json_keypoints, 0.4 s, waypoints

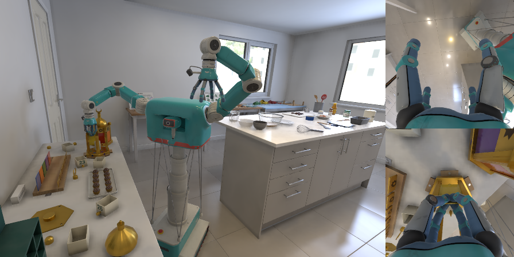R 236 -596 133, -2 -1 -100, -56 83 1, 1, tips 0 -7 123, 7 0 123, 0 8 124, -9 0 122. L 377 318 483, 0 0 -100, 0 -100 0, 126, tips 0 73 123, 73 0 123, 0 -73 123, -73 0 123. Base. Camera 1187 588 577, -89 -37 -27, -39 92 4
{"right": {"points": [238.7, -595.4, 253.3, 242.2, -605.1, 133.3, 230.2, -587.5, 133.4], "thumb": [0.0, -6.7, 123.0], "index": [6.8, 0.0, 123.4], "middle": [0.0, 8.0, 123.8], "ring": [-8.6, 0.0, 122.4]}, "left": {"points": [377.3, 318.1, 603.3, 377.2, 245.1, 483.3, 377.3, 391.2, 483.3], "thumb": [0.0, 72.7, 123.1], "index": [72.8, 0.0, 123.1], "middle": [0.0, -72.8, 123.1], "ring": [-72.8, 0.0, 123.1]}, "base": [0.0, 0.0, 0.000]}

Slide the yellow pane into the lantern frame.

{"right": {"points": [235.8, -594.9, 233.0, 241.3, -604.2, 113.1, 230.0, -587.7, 113.0], "thumb": [1.0, 9.3, 113.2], "index": [-17.2, -2.0, 105.9], "middle": [3.0, -15.1, 108.7], "ring": [10.5, -2.0, 110.4]}, "left": {"points": [377.5, 318.2, 603.2, 377.5, 245.2, 483.2, 377.5, 391.3, 483.2]}, "base": [0.1, 0.0, 0.000]}
